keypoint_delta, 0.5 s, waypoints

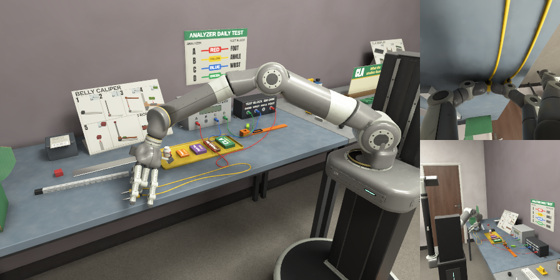R -276 592 821, -37 87 -32, 43 -14 -89, 6, tips 0 -18 159, 30 107 170, 0 11 161, -30 107 170. Base. Camera 604, 0 43 90, 100 1 0

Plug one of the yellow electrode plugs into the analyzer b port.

R500475500502499495497501505t500516490i500490505m500476485r500492505 B500500499
